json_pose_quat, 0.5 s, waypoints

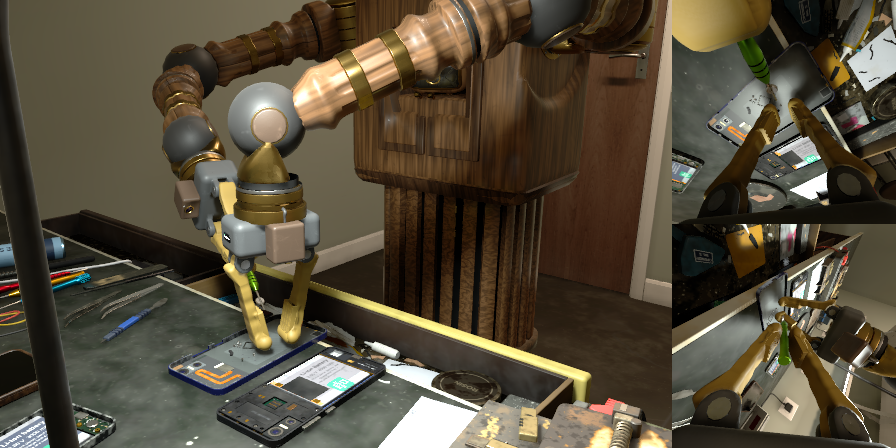R 561 45 70, 29 81 -50, 17 47 87, 8. L 593 132 20, 0 1 -100, -94 34 0, 13. Camera 989 571 296, -72 -64 -27, -67 74 0
{"right": {"position": [0.561, 0.045, 0.070], "rotation": [0.086, 0.149, 0.853, 0.492], "gripper": 0.008}, "left": {"position": [0.593, 0.132, 0.020], "rotation": [0.002, -0.573, 0.819, 0.003], "gripper": 0.013}}

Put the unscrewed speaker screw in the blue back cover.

{"right": {"position": [0.559, 0.040, 0.073], "gripper": 0.000}, "left": {"position": [0.594, 0.132, 0.020]}}
